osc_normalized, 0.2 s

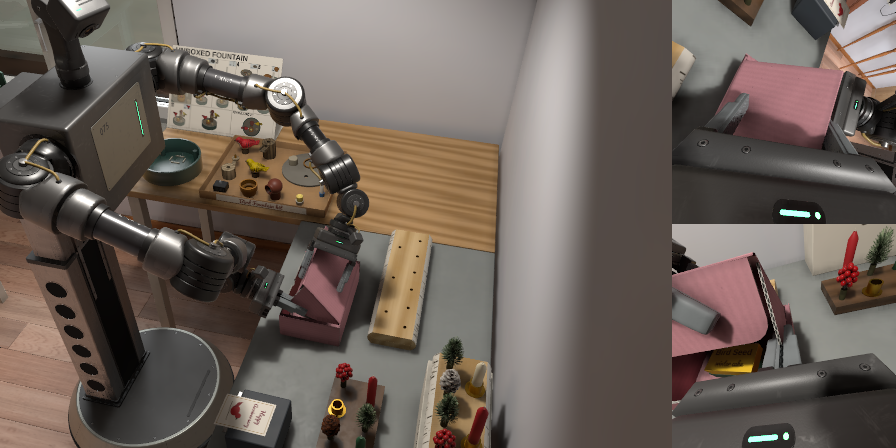R 577 -100 102, 93 0 -38, 0 -100 1, 2. L 610 -35 147, -22 -64 -74, -90 -16 40, 93. Base. Camera 845 -1036 1229, -15 74 -66, 98 22 2

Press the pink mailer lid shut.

[0.000, 0.000, 0.000, 0.000, 0.000, 0.000, 1.00, 0.000, 0.000, 0.000, 0.000, 0.000, 0.000, -0.68, 0.000, 0.000, 0.000]
